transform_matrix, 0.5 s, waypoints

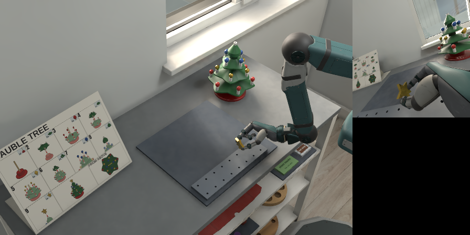R 434 275 76, 31 86 -41, 95 -30 8, 15, tips 16 20 124, 17 56 126, 7 45 63. Camera -146 1190 1195, 52 -52 -68, -71 -71 0
matrix: 0.056 0.950 0.307 0.434 0.412 -0.302 0.860 0.275 0.910 0.078 -0.408 0.076; gripper: 0.015; thumb: 0.016 0.020 0.124; index: 0.017 0.056 0.126; middle: 0.007 0.045 0.063

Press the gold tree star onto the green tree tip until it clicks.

matrix: 0.099 0.941 0.324 0.437 0.287 -0.338 0.896 0.279 0.953 0.004 -0.303 0.059; gripper: 0.000; thumb: 0.017 0.028 0.123; index: 0.018 0.047 0.123
